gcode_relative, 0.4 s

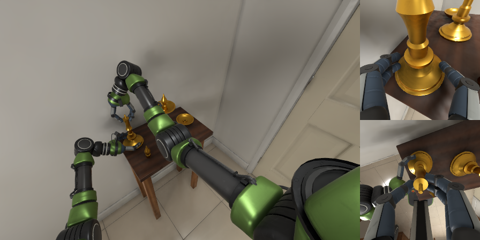R 727 24 987, 0 0 -100, 10 -99 0, 22, tips 0 -20 147, 12 19 148, -12 19 148. L 720 28 830, 59 -66 -46, -78 -62 -11, 79, tips 0 49 145, 12 -47 147, -12 -48 147. Base. Camera 112 -29 1478, 69 -26 -67, -36 -93 0

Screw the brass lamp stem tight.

T1 G91 G1 X0.7 Y-0.4 Z-0.1 A0.0 B-0.3 C-42.9 S5.6
T1 M100 (thumb) 0.0 13.1 -4.7
T1 M100 (index) 0.0 -7.4 -2.6
T1 M100 (middle) 0.0 -9.4 -3.1
T2 G91 G1 X0.0 Y0.0 Z0.0 A0.0 B0.0 C0.0 S75.6
